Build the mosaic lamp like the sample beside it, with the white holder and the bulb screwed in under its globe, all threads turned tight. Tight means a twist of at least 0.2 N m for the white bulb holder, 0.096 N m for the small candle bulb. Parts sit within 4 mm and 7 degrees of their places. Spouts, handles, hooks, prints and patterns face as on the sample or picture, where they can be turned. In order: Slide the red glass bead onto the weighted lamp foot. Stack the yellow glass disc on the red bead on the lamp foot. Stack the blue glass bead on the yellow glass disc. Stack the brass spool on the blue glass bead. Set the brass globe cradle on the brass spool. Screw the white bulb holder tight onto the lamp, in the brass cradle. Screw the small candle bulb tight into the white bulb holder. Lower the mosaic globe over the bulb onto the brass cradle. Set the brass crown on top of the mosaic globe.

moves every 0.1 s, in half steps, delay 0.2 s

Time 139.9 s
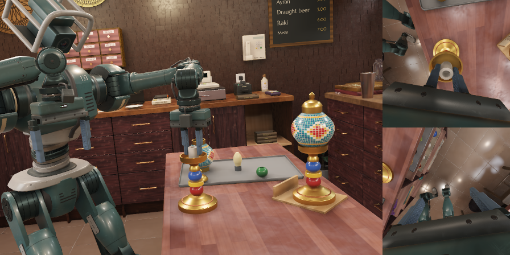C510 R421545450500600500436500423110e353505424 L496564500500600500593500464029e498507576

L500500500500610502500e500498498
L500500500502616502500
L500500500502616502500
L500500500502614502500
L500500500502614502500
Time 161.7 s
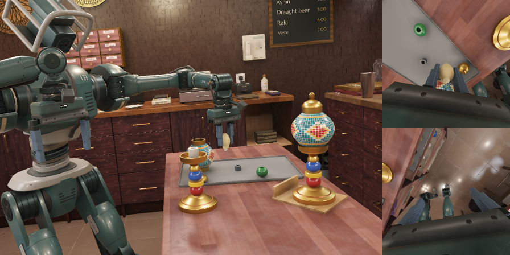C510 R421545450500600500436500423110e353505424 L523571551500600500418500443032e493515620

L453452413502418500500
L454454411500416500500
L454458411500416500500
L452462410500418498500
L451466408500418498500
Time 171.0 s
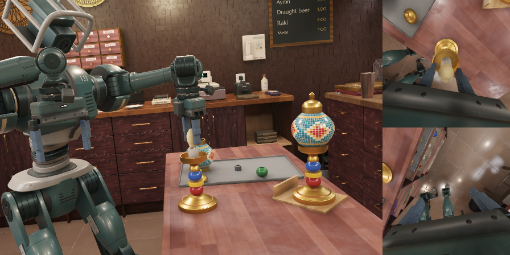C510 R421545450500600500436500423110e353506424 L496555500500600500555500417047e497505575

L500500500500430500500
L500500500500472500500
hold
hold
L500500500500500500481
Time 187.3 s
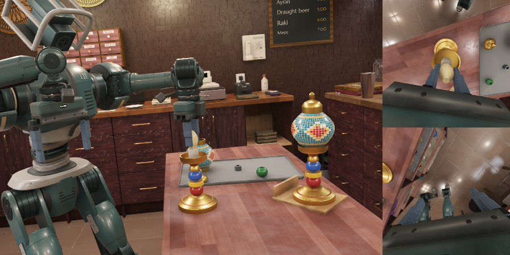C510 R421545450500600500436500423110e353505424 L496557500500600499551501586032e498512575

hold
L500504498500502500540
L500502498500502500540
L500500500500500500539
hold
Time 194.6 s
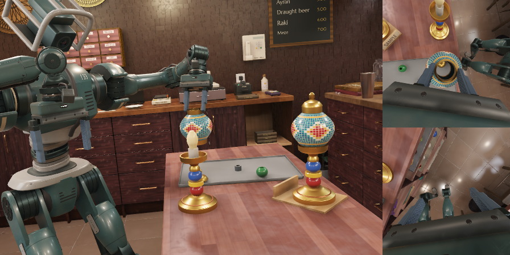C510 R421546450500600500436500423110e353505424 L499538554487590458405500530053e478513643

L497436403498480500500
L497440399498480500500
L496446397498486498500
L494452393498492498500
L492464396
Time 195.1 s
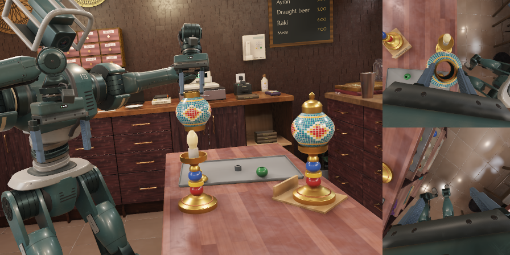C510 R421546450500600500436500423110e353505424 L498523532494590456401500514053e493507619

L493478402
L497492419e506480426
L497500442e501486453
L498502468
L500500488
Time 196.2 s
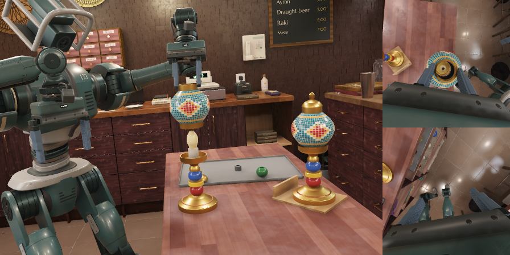C510 R421546450500600500436500423110e353505424 L496514499496589455400500509053e498499591

L500546502
L500556500
L500562500
L498558500
L498544502
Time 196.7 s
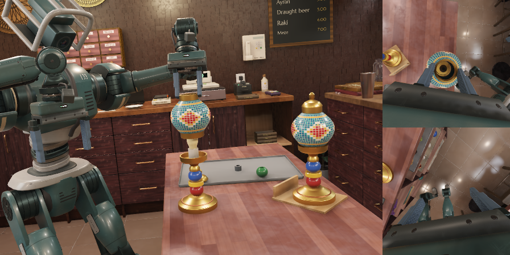C510 R421546450500600500436500423110e353505424 L496523499496589455400500509053e498504593

L500528502
L500512500
hold
hold
hold
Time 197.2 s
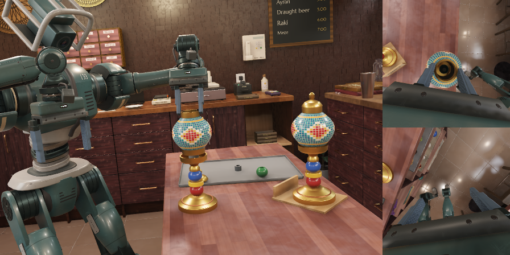C510 R421546450500600500436500423110e353505424 L496534499496589455400500509053e499509595

L498504500
L498512500
L500518502
L500518502
L500516500
L500512500
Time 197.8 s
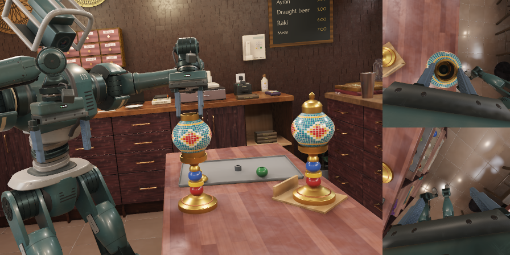C510 R421546450500600500436500423110e353505424 L496536499496589455400500509053e499510596

L500506500
hold
hold
L500504500502500500517
L500500502
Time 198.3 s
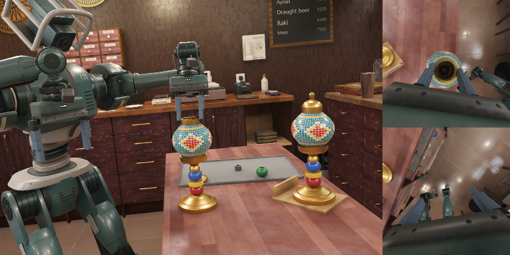C510 R421545450500600500436500423110e353505424 L496539499496589454400500509053e499511596

L501488506
L501478514500502500500
L502486532500504500500
L504502550500506500500
L505532566500510500500
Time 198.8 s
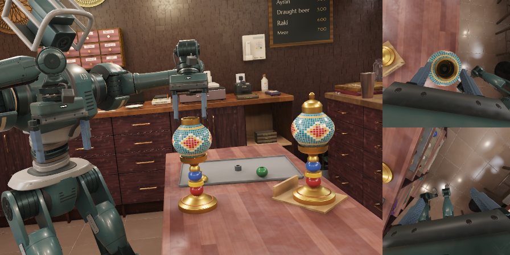C510 R421546450500600500436500423110e353505424 L496537500496589455400500509070e499510597

L504556573500514500500
L504572575500514500500
L504576573500514502500
L504578573502514502500
L504578571502514500500
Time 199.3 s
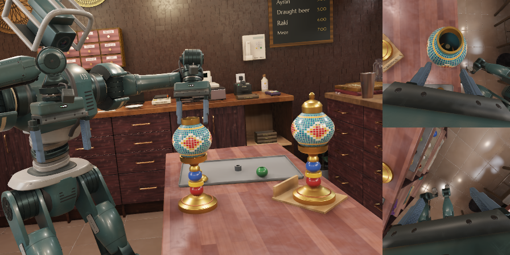C510 R421546450500600500436500423110e353505424 L497546517492589455402501518070e495515614

L505580568500514500500
L505580568500514502500
L505580566500512502500
L503580567500512500500
L504572562498512500500
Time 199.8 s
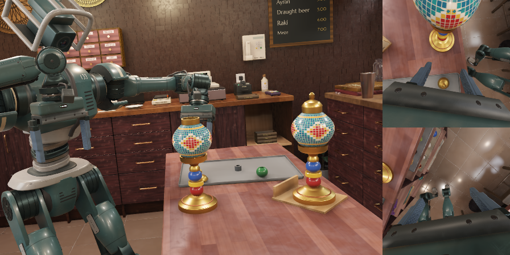C510 R421545450500600500436500423110e353505424 L499565533487589457404500529070e487520631

L504560554498510500500
L504544540500508500500
L501528528500506500500
L501512514
hold
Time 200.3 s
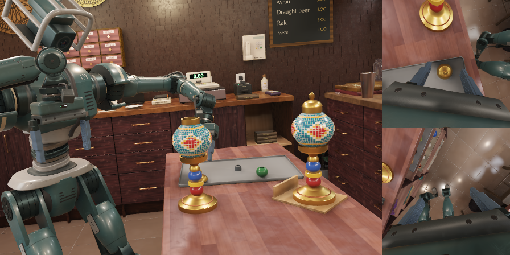C510 R421545450500600500436500423110e353505424 L500584550482589458408500540070e480519640

L500500500
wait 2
L500510498500500500466
L498524498
L498536498
L498540498
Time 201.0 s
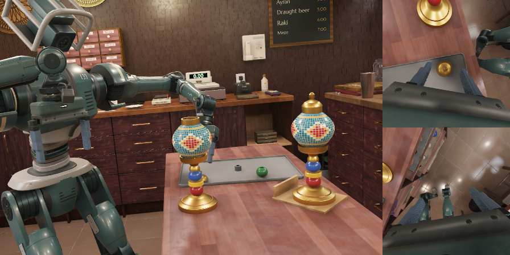C510 R421545450500600500436500423110e353505424 L500586552482589458409500541068e480519641

L498536498
L500526500
L502512500
L500504500
hold
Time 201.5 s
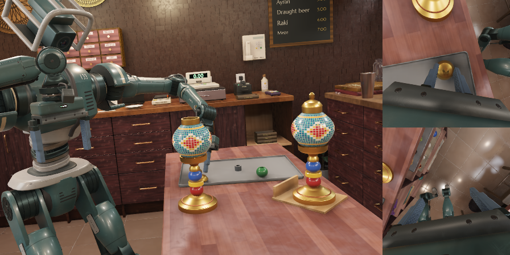C510 R421546450500600500436500423110e353505424 L500595551481589458409500541036e481522639

hold
L500500500500500500464
hold
hold
hold
hold
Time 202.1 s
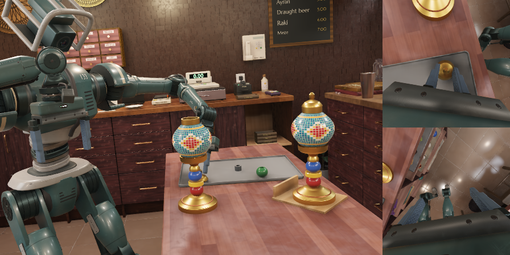C510 R421546450500600500436500423110e353505424 L500596551482589458409500541026e481522639

hold
hold
hold
hold
hold
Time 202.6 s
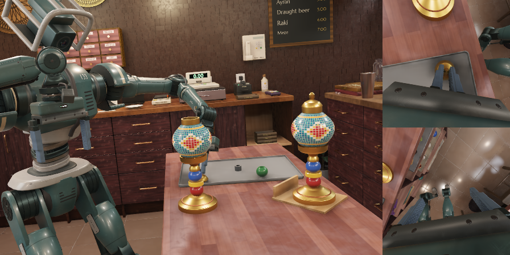C510 R421545450500600500436500423110e353505424 L500596551482589458409500541014e481522639

L500496500
L500486500
L499470496
L501450484
L501430471e510488490
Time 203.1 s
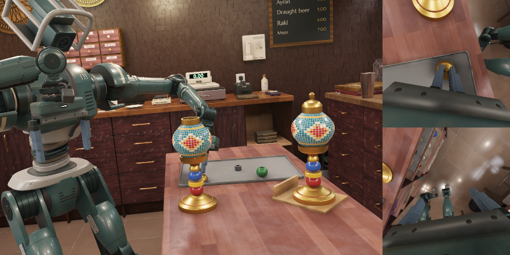C510 R421546450500600500436500423110e353505424 L500595551481589458409500541014e481522639

L500412459
L501400455
L501396451
L500394449
L500394445500500500500
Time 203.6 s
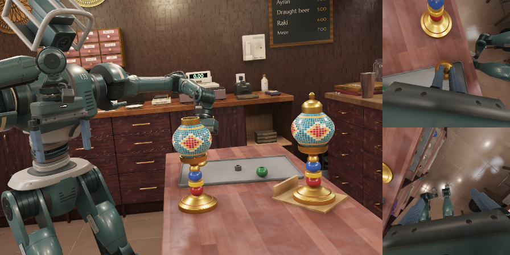C510 R421545450500600500436500423110e353505424 L500578545482589458409500541014e483519636

L500396445
L501398443e535476440
L501400441500500500500
L500402437
L499408433
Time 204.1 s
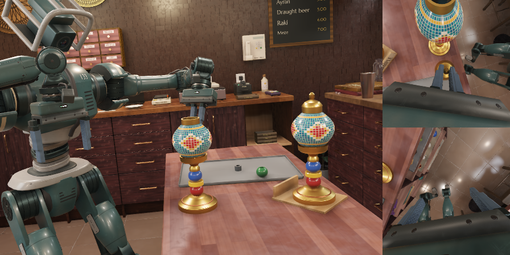C510 R421546450500600500436500423110e353505424 L499551531481589458409500541014e491516624

L500420429500500498500
L500440429
L500468439
L500490457
L500502478
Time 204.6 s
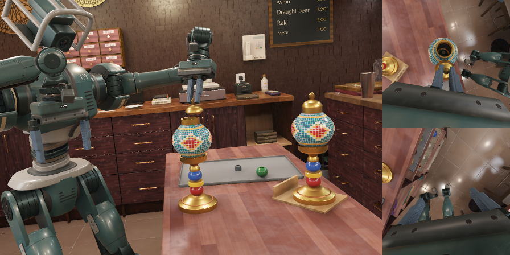C510 R421546450500600500436500423110e353505424 L499528514481589459409500541014e498508603

hold
hold
hold
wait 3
L493500487
L489500474
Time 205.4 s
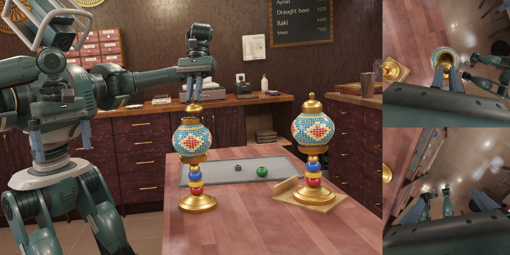C510 R421546450500600500436500423110e353505424 L499526506482589459409500541014e499507597

L486502468
L488502472
L492502481
L496504489
L499508496
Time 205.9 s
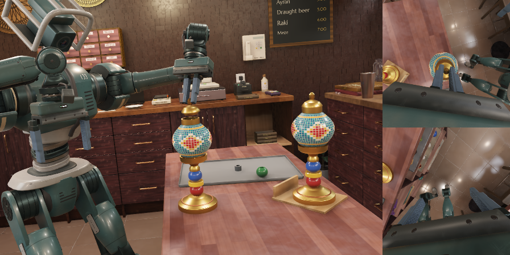C510 R421546450500600500436500423110e353505424 L496526500482589459409500541014e499507592

L500510498
L498510500
L498512500
L500512500
L502512500
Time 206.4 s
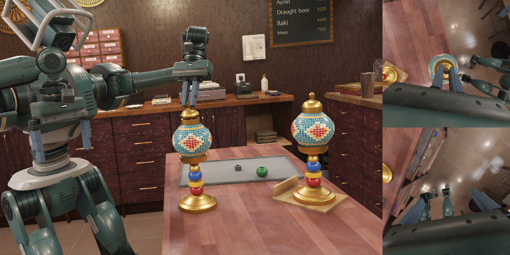C510 R421546450500600500436500423110e353505424 L496528499481589459409500541014e499508591

hold
hold
L498500502
hold
hold
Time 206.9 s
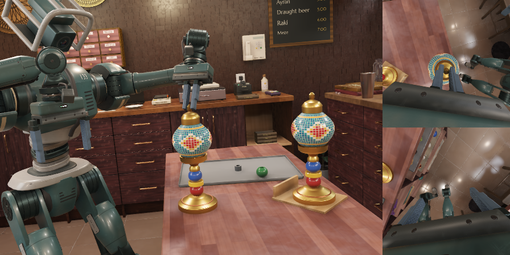C510 R421545450500600500436500423110e353505424 L496530499482589458409500541014e499509592

L500502500500500500540
L500502500500500500540
L500500500500500500540
L500500500500500500533
hold
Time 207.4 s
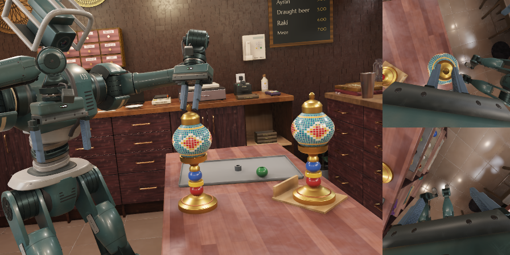C510 R421546450500600500436500423110e353505424 L496531499482589458409500541032e499509592

hold
hold
hold
L500498500
L503490504e499488504
L504478509
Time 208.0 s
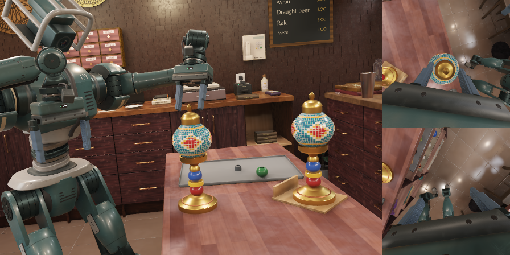C510 R421546450500600500436500423110e353505424 L496531499482589458409500541060e499509592

L507464517
L510454520
L513446524
L511444526
L508454521
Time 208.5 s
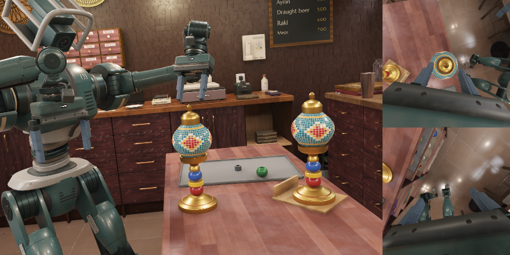C510 R421546450500600500436500423110e353505424 L498523503482589458409500541060e499505593

L507468515
L503484507
hold
hold
hold
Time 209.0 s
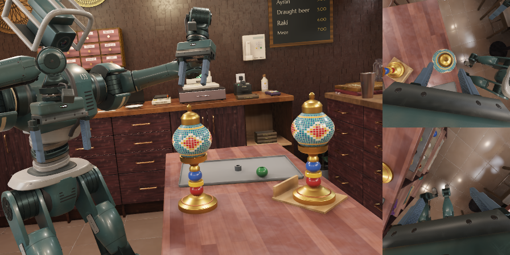C510 R421546450500600500436500423110e353505424 L499514507481589458409500541060e498501595

hold
hold
hold
hold
hold
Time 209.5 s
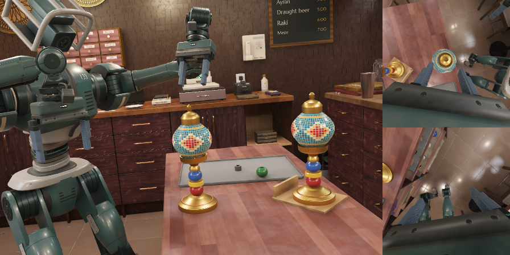C510 R421545450500600500436500423110e353505424 L499514507481589458409500541060e498501595

hold
hold
hold
hold
hold
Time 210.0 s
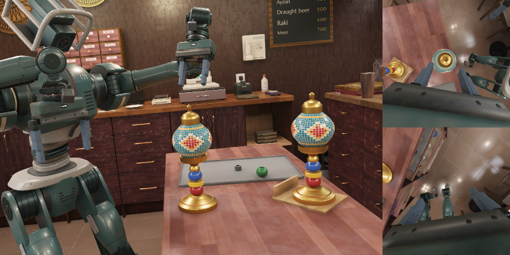C510 R421545450500600500436500423110e353505424 L499514507481589458409500541060e498501595

done
